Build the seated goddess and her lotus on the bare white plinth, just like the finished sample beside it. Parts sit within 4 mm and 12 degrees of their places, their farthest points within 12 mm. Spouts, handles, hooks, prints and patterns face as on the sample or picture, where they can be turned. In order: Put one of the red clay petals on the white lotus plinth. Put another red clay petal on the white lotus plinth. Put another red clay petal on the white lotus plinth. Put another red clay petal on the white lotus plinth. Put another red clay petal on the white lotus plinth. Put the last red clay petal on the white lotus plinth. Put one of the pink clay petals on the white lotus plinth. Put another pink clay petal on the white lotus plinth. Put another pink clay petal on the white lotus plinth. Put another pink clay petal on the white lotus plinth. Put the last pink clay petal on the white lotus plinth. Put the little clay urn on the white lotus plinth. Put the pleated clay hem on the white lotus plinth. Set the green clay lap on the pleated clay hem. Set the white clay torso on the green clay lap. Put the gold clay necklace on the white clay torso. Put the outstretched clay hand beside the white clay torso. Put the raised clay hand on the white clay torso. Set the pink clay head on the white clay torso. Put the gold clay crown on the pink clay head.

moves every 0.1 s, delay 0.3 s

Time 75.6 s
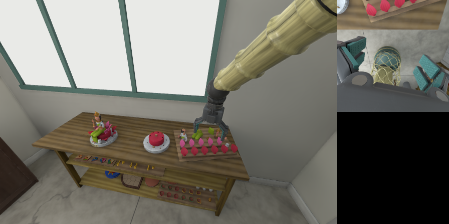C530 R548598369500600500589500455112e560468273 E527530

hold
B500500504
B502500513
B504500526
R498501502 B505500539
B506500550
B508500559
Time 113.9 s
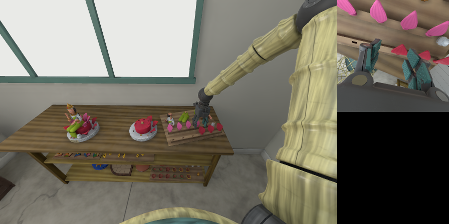C538 R554647408500600498598501520062e594497344 E481538

hold
hold
R500500500
R500501500
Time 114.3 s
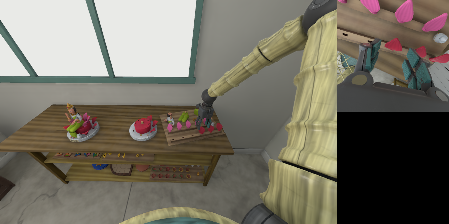C538 R559649407501600497597500524062e597498344 E481538

R500507500
R500514500500501500500
R500520500
R500520500e499512511
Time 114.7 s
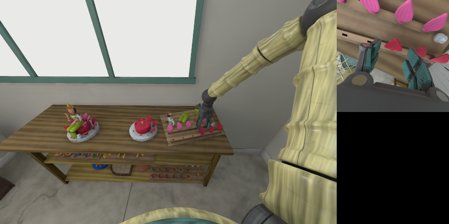C538 R559649407501600497597500524062e597498344 E481538

R500517499e500510509
R500511499
R500506500
R499501500
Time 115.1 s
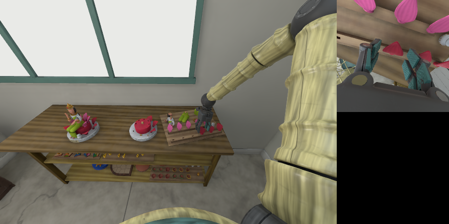C538 R559657407501600497597500523062e596502348 E481538

hold
R500499499501500500474
hold
hold
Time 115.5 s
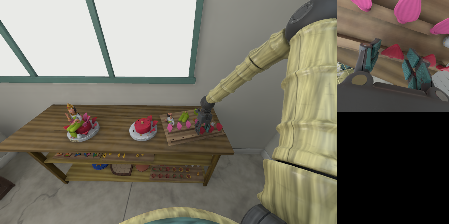C538 R559660407501600497597500523062e595504350 E481538

hold
hold
hold
R499498500
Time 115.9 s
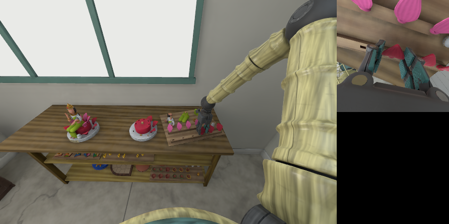C538 R560660407501600498597500523045e595504350 E481538

R499495500
R499493500
R499492500
R500491500
R500491500
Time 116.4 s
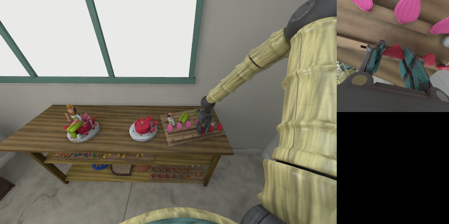C538 R559659407501600498597500523045e595503350 E481538

R499494499
hold
hold
R500500500
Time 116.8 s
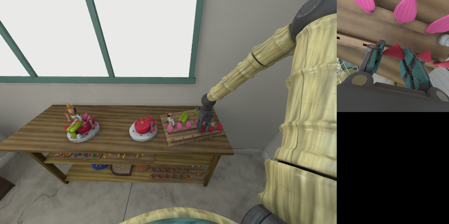C538 R559656407501600498597500523045e596501348 E481538

R499498500
R494490502
R486482504
R470480508500499500500
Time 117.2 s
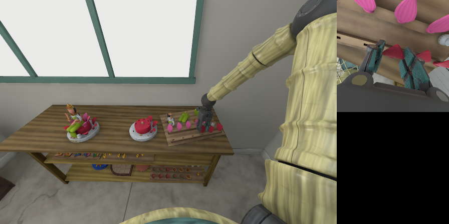C538 R559655407501600498597500523045e595501347 E481538

R456483512500498500500e478497507
R446486516500498500500e471500511
R442486517e466501513
R440486517500498501500
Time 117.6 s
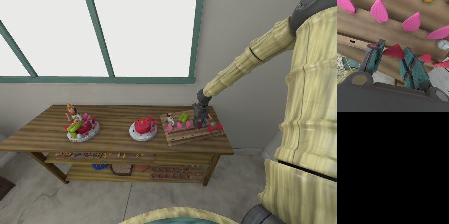C538 R550649410501600498597500524045e592498347 E481538

R440486517501498501500
R440488517501498501500
R439489518e463507512
R440493518501498500500e462511513
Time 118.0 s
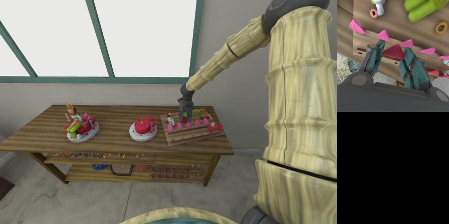C538 R525643417501600498596500527045e577498352 E481538

R440497518501498500500
R439500518501498501500
R439500517501498501500
R439501518501498501500
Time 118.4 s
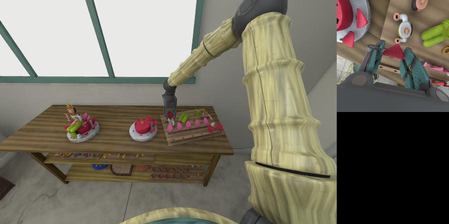C538 R498639424501600499596500530045e560501357 E481538

R440501518501498501500e459523511
R439501518e460525510
R441502518501498500500e459527509
R450509515
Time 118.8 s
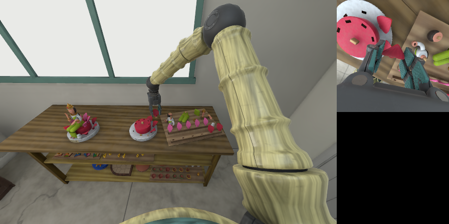C538 R471639432500600499595500533045e540508363 E481538

R461518512501499501500
R476523507
R490524504
R499520502
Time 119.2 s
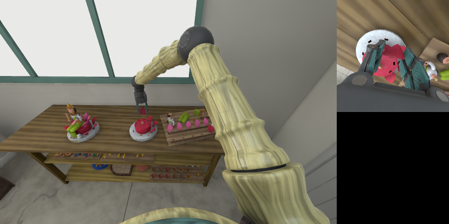C538 R447642439501600499594500535045e523520367 E481538

R501515500
R500511500
R500508500
R500504500
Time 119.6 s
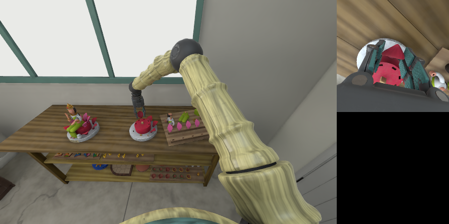C538 R443652440500600499594501535045e516529369 E481538

hold
hold
R500500499
R500501498501500499500
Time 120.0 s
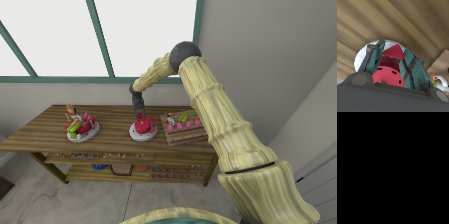C538 R443655440499600499594501535045e515531370 E481538

R500503496
R500503495501500499500
R501504497
R501505499
R500505500
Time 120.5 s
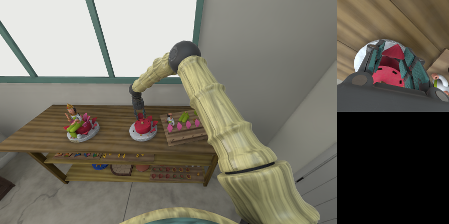C538 R443656439500600500594499535045e514530369 E481538

R500505500
R500506500
R500508500
R500509500
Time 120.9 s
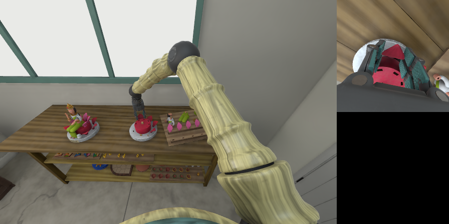C538 R443657439501600501594499535045e514531369 E481538

R500509500
R501510500
R501510500
R500510500
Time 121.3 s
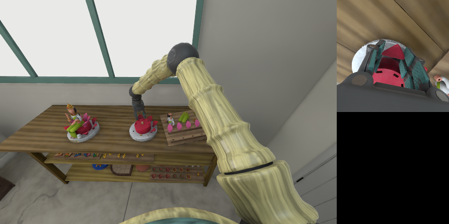C538 R443659439501600501594499535045e513533370 E481538

R500510500
R500510499
R500501501500500500500
R500501500
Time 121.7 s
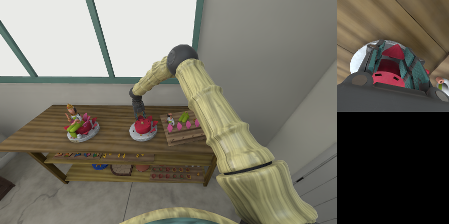C538 R443661439501600501594499535045e512534370 E481538

hold
hold
hold
hold
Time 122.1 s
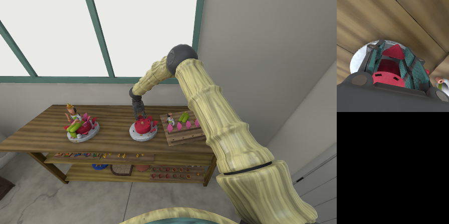C538 R443661439501600500594499535045e513533370 E481538

R500500500
hold
hold
hold
R500500500500500500511
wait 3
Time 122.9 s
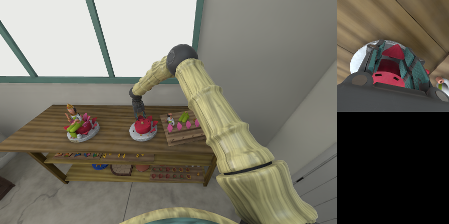C538 R443661439501600501594499535045e513533370 E481538

hold
R500493499
R500482499501500500506
R509471498
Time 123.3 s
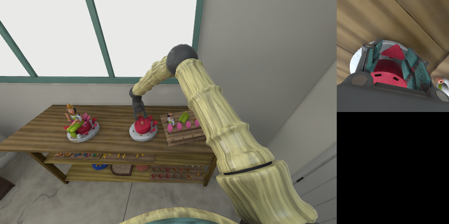C538 R443661439501600501594499535056e513533370 E481538

R523467494500501500500
R541473491
R555486489499501500500e542471495
R562495487499502500500e547476496
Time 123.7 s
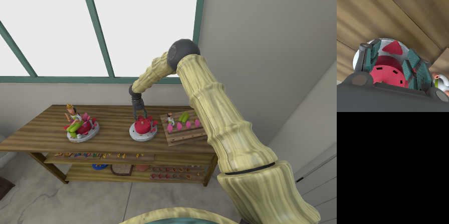C538 R446652438501600502594499535062e518524367 E481538

R564498486e546478495
R564497486499501499500e545480493
R563496486498501499500
R563498487498502500500
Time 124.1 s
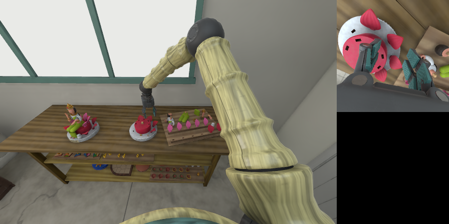C538 R469646433500600501595499532062e536512364 E481538

R563499487
R564500486499501499500
R563500486499501499500e544490489
R562501486499502499500e546493488
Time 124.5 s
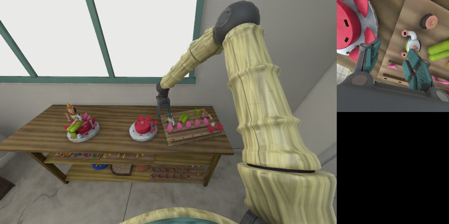C538 R494645428500600500595500531062e552506361 E481538

R563502487
R564502487499501499500
R562501486499502500500
R561501486
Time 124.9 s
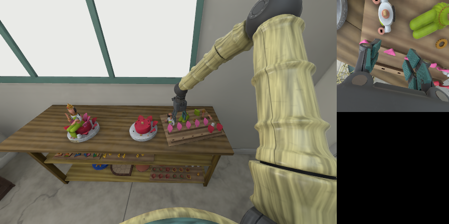C538 R522646422500600499596500529062e571501356 E481538

R560501487499501499500e542500482
R556501489499501499500
R548501491
R537502492500501499500
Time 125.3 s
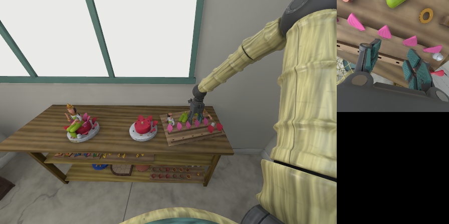C538 R553646416500600498596500526062e596500346 E481538

R527504494
R517504496
R511504498
R506502499
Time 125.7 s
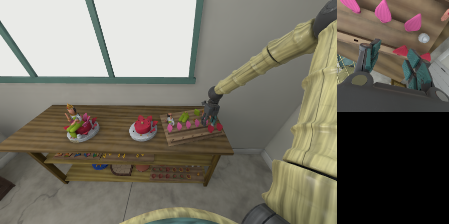C538 R571647412500600498597501525062e605500341 E481538

R502500499
hold
hold
hold
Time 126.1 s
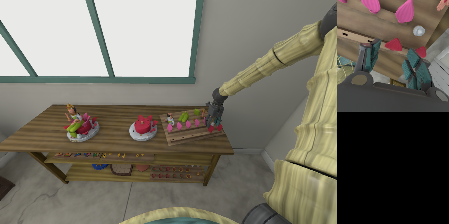C538 R577649411501600498597500525062e608501340 E481538

R500500500
R500502500
R500508500499501500500e503508505
R499516501
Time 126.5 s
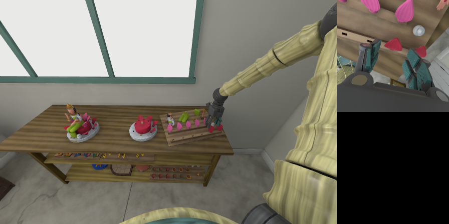C538 R577649411501600498597500525062e608501340 E481538

R500521501500501500500
R500520500
R499515499
R499509499
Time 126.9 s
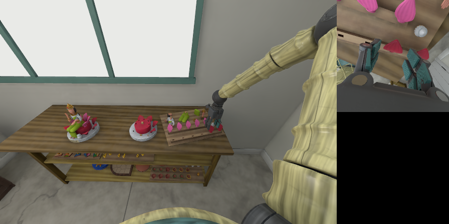C538 R577654412501600497597500524062e608504343 E481538

R500505500
hold
hold
R499498499500500500473
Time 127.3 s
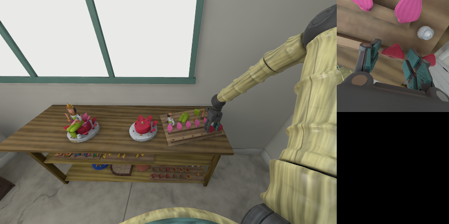C538 R577660411501600497597500524062e606507346 E481538

hold
hold
hold
R500500500
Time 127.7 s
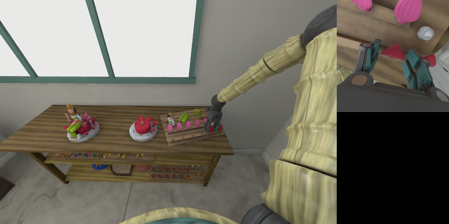C538 R577660412501600497597500524050e606507347 E481538

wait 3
R500498500
R500496500
R500494500
R499492500
